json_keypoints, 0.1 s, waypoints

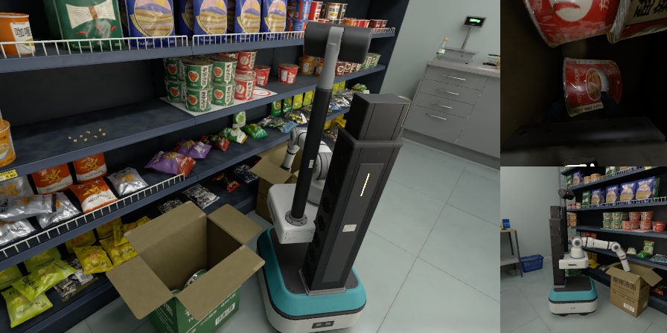R 626 19 144, -2 21 -98, -79 -61 -11, 65. Base. Camera -870 520 1330, 84 -17 -52, -16 -98 8
{"arm": {"points": [628.6, -6.1, 261.5, 659.4, 44.6, 148.8, 592.4, -7.4, 139.4]}, "base": [0.0, 0.0, 0.000]}

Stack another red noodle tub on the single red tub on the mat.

{"arm": {"points": [627.4, -6.1, 260.6, 648.1, 36.3, 146.6, 603.1, 2.1, 139.9]}, "base": [0.1, 0.1, 0.000]}
